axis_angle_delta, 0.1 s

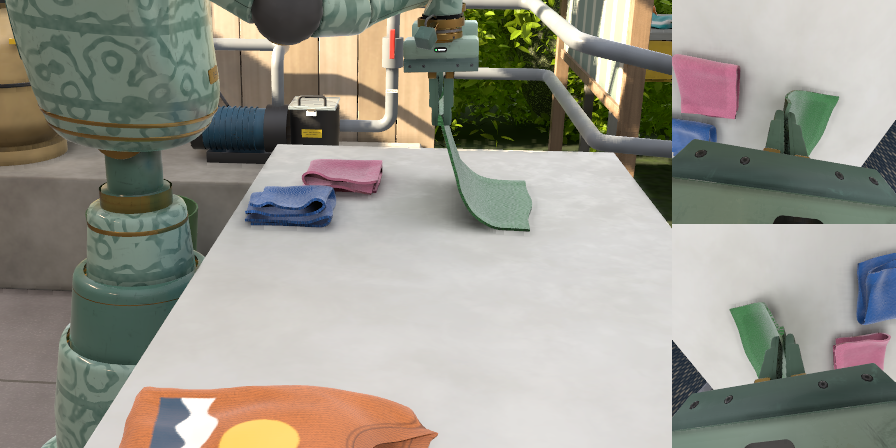R 527 -97 968, 4 0 -100, -100 4 -4, 7. L 534 121 967, 2 0 -100, 100 -4 2, 3. Base. Camera 502 -1479 1269, -9 94 -33, 99 10 0

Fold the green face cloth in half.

right position: -1.0 0.0 2.8; rotation: -0.19 0.93 0.32 1.0; gripper: 0.8
left position: -1.0 0.1 2.9; rotation: -0.06 0.71 0.70 0.8; gripper: 0.1
base: 0.0 0.0 0.0
